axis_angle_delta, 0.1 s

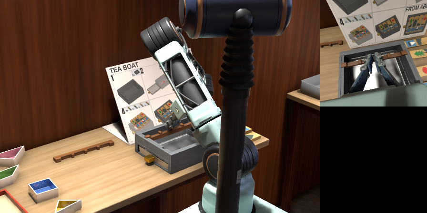R 551 -290 98, 64 -13 -76, -5 -99 13, 9. Base. Camera -718 921 943, 68 -62 -40, -67 -74 1

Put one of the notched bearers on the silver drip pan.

position: 0.0 0.0 -0.6; rotation: -0.44 0.41 0.80 0.1; gripper: 0.0
